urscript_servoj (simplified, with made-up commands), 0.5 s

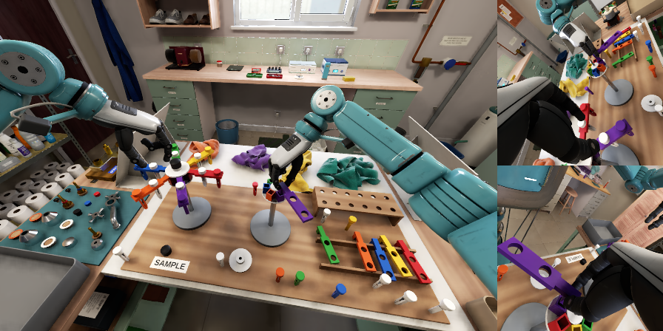R joints 80 13 -61 64 103 -96 -67, 481 -30 272, -6 -1 -100, -49 87 2, 3, tips 17 33 124, 18 58 125, 6 45 63. L joints 69 66 -38 114 100 -83 -12, 422 267 370, 0 0 -100, -54 84 0, 20, tips 15 -22 125, 15 -71 125, 6 -44 74. Torso joints 366. Base. Head 8 41. Camera 133 12 630, 75 10 -65, 14 -99 0
right: servoj([1.3948, 0.2225, -1.0643, 1.1189, 1.7900, -1.6684, -1.1671])
right: rq_move(246)
right: set_thumb([0.017, 0.033, 0.124])
right: set_index([0.018, 0.058, 0.125])
right: set_middle([0.006, 0.045, 0.063])
left: servoj([1.2077, 1.1576, -0.6651, 1.9926, 1.7504, -1.4540, -0.2037])
left: rq_move(201)
left: set_thumb([0.015, -0.022, 0.125])
left: set_index([0.015, -0.071, 0.125])
left: set_middle([0.006, -0.044, 0.074])
set_torso([0.366])
set_base([0.000, 0.000, 0.0000])
set_head([0.1385, 0.7118])

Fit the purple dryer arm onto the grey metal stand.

right: servoj([1.3817, 0.2214, -1.0685, 1.1174, 1.7790, -1.6550, -1.1754])
right: rq_move(255)
right: set_thumb([0.020, 0.054, 0.116])
right: set_index([0.020, 0.038, 0.116])
left: set_thumb([0.015, -0.022, 0.124])
left: set_index([0.015, -0.072, 0.126])
left: set_middle([0.006, -0.044, 0.075])
